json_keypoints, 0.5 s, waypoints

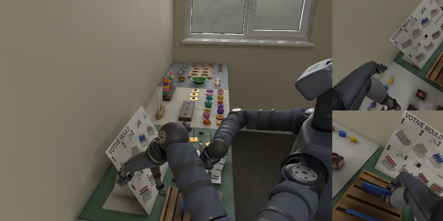R 450 144 62, -4 18 -98, 96 28 2, 0, tips 16 39 124, 16 55 125, 6 44 70, -10 41 62, -21 40 56. L 450 400 277, 0 0 -100, -100 0 0, 96, tips 15 12 123, 21 -106 124, 4 -106 125, -13 -107 122, -28 -104 102. Base. Camera 42 937 813, 48 -78 -41, -85 -52 -1
{"right": {"points": [453.9, 122.4, 180.3, 440.1, 140.7, 62.1, 459.3, 146.3, 62.4], "thumb": [16.1, 38.6, 124.0], "index": [16.2, 55.5, 125.0], "middle": [6.1, 43.6, 69.6], "ring": [-9.6, 41.0, 61.7], "little": [-21.3, 40.1, 55.8]}, "left": {"points": [449.6, 400.1, 396.5, 391.5, 400.0, 276.5, 507.5, 400.0, 276.5], "thumb": [15.1, 12.0, 123.1], "index": [21.1, -105.7, 124.2], "middle": [4.0, -106.2, 125.3], "ring": [-12.5, -106.9, 121.5], "little": [-28.1, -104.4, 102.2]}, "base": [0.0, 0.0, 0.000]}

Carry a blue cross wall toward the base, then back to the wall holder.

{"right": {"points": [464.1, 98.5, 167.9, 442.2, 137.7, 56.2, 461.4, 143.3, 56.2], "thumb": [16.6, 41.9, 123.0], "index": [16.9, 52.1, 124.2], "middle": [6.0, 43.5, 70.2], "ring": [-9.8, 40.6, 62.1], "little": [-20.8, 40.1, 56.1]}, "left": {"points": [449.6, 399.4, 396.7, 391.5, 399.4, 276.7, 507.5, 399.3, 276.6]}}
